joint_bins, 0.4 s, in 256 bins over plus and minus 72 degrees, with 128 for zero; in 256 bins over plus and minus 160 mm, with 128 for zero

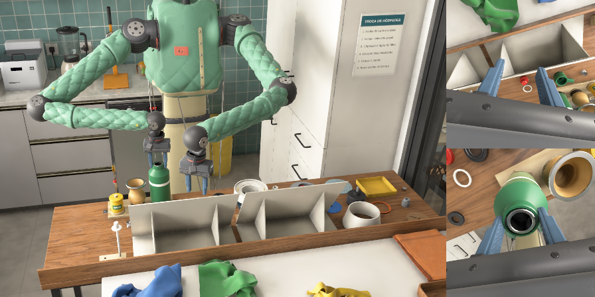R joints 45 57 -74 133 57 -89 84, 500 -215 1022, 0 0 -100, -21 -98 0, 51. L joints 77 10 -84 69 76 -88 29, 899 -115 1134, 1 0 -100, -50 -87 0, 48. Torso joints 933. Base. Camera 2303 -352 2081, -85 20 -48, 23 97 1

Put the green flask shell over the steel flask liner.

118 126 140 128 126 123 207 92 128 128 128 128 128 128 128 112 126 128 128 128
